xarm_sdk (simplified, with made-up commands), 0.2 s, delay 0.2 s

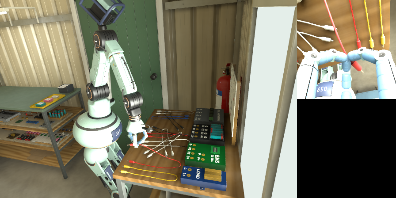R 330 -238 95, -2 -2 -100, -75 -66 3, 0, tips 0 -7 133, 10 5 133, -6 3 133. Base. Camera 714 -1019 711, -33 86 -39, 94 32 -9
arm.set_servo_cartesian([330.0, -237.9, 95.1, 178.2, -0.2, -48.3])
arm.set_gripper_position(2)
arm.move_thumb(0.0, -6.6, 132.6)
arm.move_index(10.3, 5.1, 133.0)
arm.move_middle(-5.7, 2.8, 133.3)
base.move(0.0, 0.0, 0.0)

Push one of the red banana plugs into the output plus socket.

arm.set_servo_cartesian([352.0, -239.7, 111.0, 173.7, 1.6, -17.2])
arm.set_gripper_position(0)
arm.move_thumb(0.0, 0.4, 127.6)
arm.move_index(-0.7, 0.2, 125.0)
arm.move_middle(5.4, -3.1, 124.3)
base.move(-0.2, -0.1, 0.0)
